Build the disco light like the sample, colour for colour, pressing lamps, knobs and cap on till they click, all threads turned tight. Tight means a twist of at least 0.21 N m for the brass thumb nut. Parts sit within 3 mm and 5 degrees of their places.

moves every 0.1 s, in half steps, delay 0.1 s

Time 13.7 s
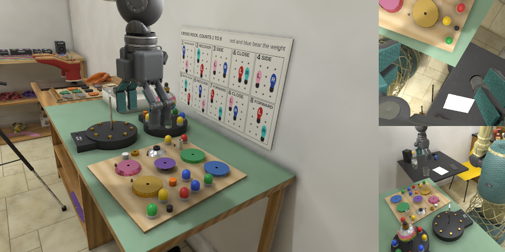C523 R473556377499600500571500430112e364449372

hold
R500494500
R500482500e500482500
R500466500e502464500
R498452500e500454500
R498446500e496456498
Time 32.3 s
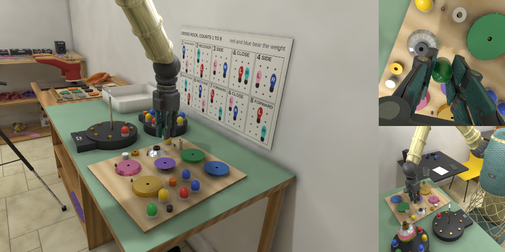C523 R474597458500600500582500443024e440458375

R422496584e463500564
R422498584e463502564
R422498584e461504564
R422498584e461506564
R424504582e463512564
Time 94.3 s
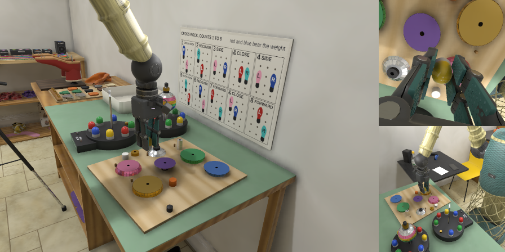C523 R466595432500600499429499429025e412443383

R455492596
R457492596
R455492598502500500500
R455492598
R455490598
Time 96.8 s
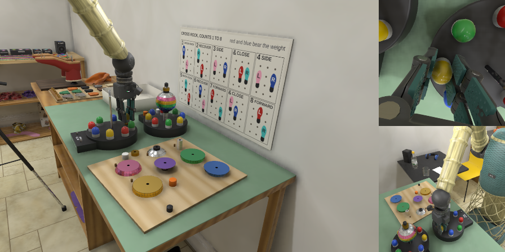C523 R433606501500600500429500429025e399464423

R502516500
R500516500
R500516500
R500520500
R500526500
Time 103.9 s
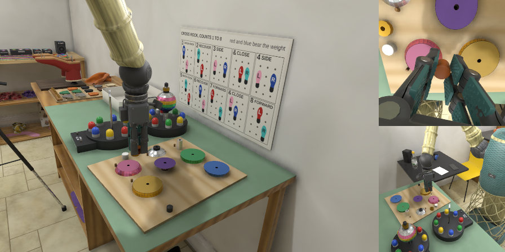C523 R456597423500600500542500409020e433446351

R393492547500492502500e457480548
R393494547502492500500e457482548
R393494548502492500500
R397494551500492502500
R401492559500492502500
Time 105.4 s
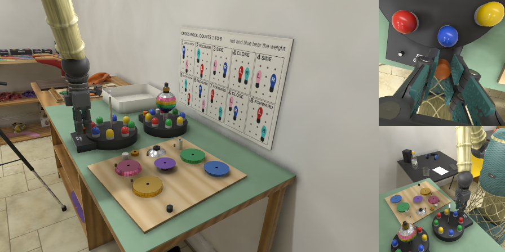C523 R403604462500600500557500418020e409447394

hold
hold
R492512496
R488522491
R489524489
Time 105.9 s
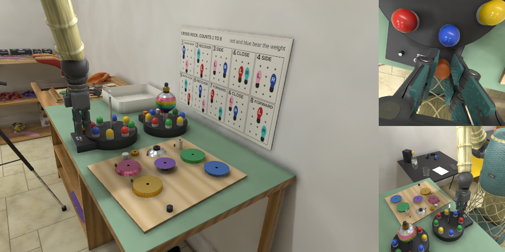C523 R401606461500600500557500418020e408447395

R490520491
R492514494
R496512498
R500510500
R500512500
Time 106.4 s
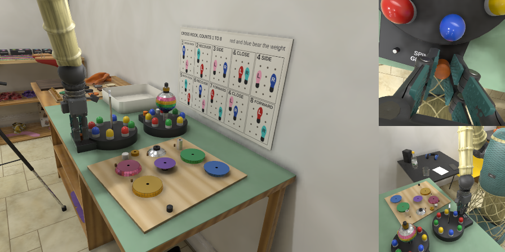C523 R400610460500600500557500418020e407449399

hold
hold
hold
R500504500
R500508500
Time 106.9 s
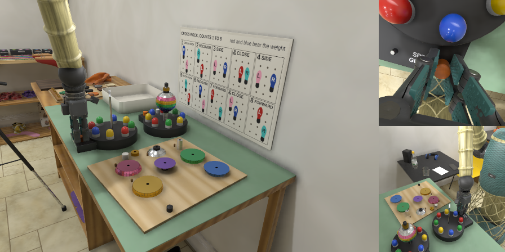C523 R400611460500600500557500418020e407449400

R500512500
R500516500
R500520500
R498524500
R500524500498498500500
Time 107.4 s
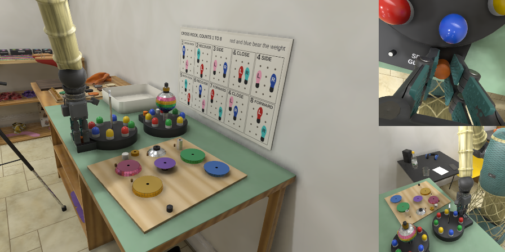C523 R400613460500600501557500418020e406450401

hold
hold
R500508500
R500498500
R500496500
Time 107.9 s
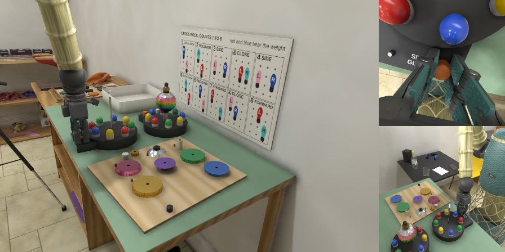C523 R400613460500600500557500418019e406450401

hold
hold
R500496500500500500518
hold
hold
hold
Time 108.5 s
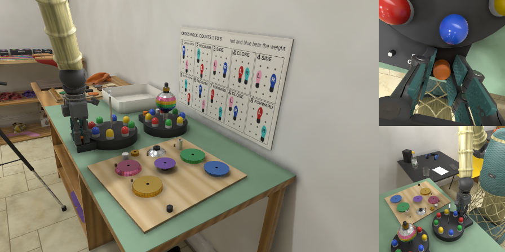C523 R400612460500600500557500418038e406450401

R500486500e509494484
R500460500e512482463
R508432498502500498500
R520416499504500494500
R540418502506500492500
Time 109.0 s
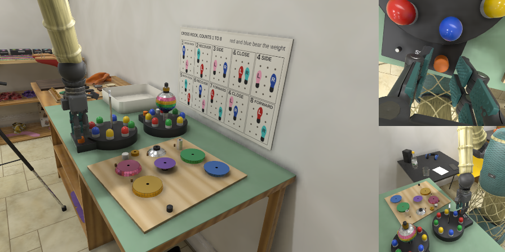C523 R402602460501600501557500418038e406443390

R564438501509500488500
R586466502509500486500e498482464
R598490501509500484500e503494486
R604506503509500484500e502502502
R606514502511500485500
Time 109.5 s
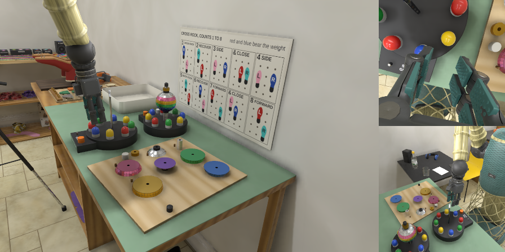C523 R425591460514599510557500418038e406440381

R606518502511500485500
R606518502511500485500
R606518502511500485500
R606518502511500483500
R606520502509500482500
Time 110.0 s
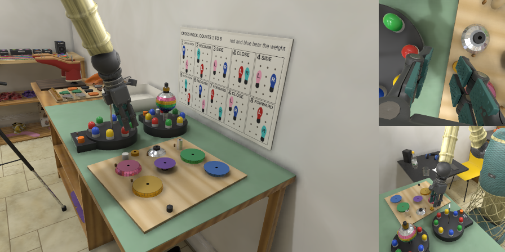C523 R451595460525595518557501418038e407443387

R606520502509500484500
R604524501511500485500
R600530501511500485500
R582530502509500484500
R558526503507500488500
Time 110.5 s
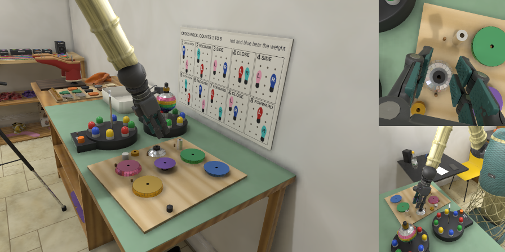C523 R480602460538589527558500418038e408451401

R532516502504500492500
R512508499
hold
hold
hold
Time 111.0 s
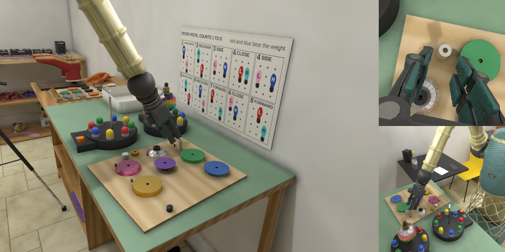C523 R484604460541587529558500418038e406454407

hold
R498502500
hold
hold
hold
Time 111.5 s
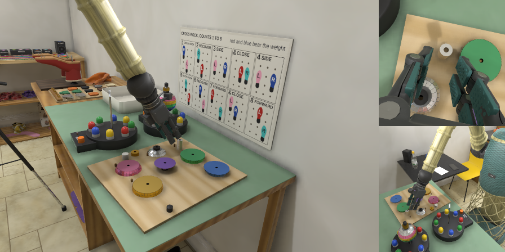C523 R484605460541587529558500418038e406454407

R510518505500502500496
R519538511
R523544515500500500500
R519536513
R510522507
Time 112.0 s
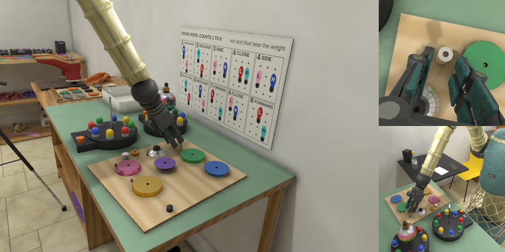C523 R488613463541587528557500418034e410461413

R504512504
hold
R500502500
R500500498500500500466
hold
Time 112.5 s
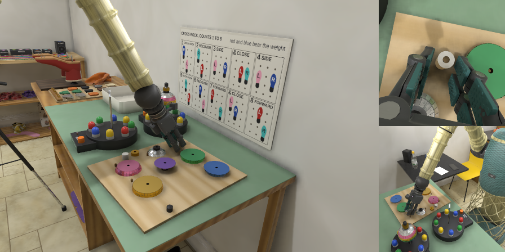C523 R489615463541587528557500418034e410463415

hold
hold
R498496502
R494482502
R488466503
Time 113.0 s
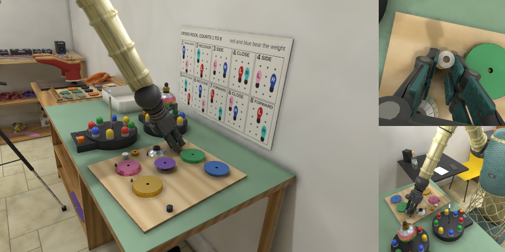C523 R489614463541587528557500418021e410462414

R476444505500498500500
R461430510500496500500
R445422515500492500500
R429426518500490500500
R419430522500488500500
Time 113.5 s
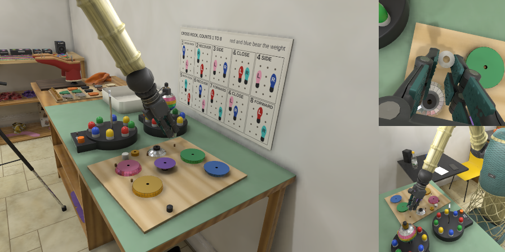C523 R479598466540586530560500420021e402448402

R413434523500486502500e473452437
R411436523500486502500e479456433
R411438523500486502500e479460437
R411438525500486502500e479464439
R409440525500486502500e483468439
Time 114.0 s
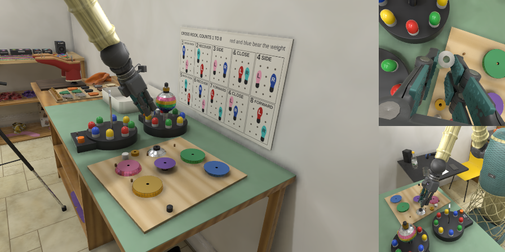C523 R456580472536587534569499428021e392437387

R409440525502486500500e487472441
R409440523502486500500e489474443
R409444523500486502500e491480449
R413450525500486502500e492484458
R425462522500488502500e493490472
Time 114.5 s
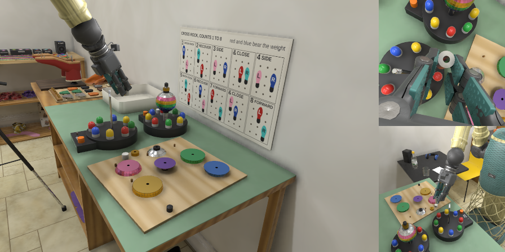C523 R432565478532586539578500437021e386430374

R439474517500490502500e495492482
R459486512e499496490
R478494507500496500500e500500494
R492498504e502500498
Re502500498
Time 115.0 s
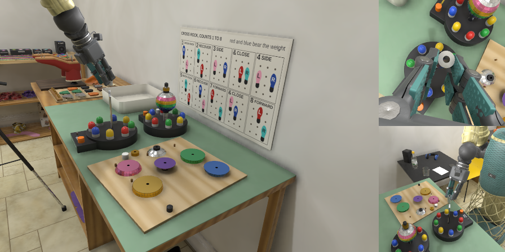C523 R420560482529587541582500442021e385429371

hold
hold
R500506500
R500514498
R498518498
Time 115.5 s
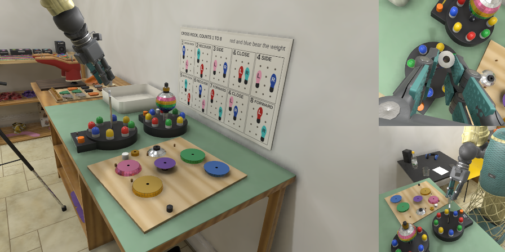C523 R420561482529587541582500442021e385429372

R498516498
R498514498
R500512498
R500510500
R500510500
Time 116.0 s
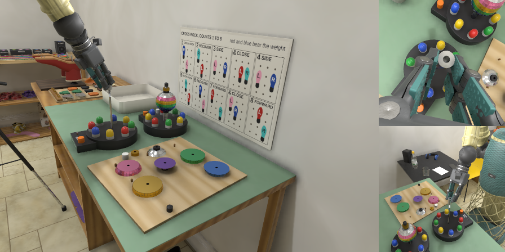C523 R420565481529587541582500442021e382430375

R498508500
hold
hold
R500498500
hold
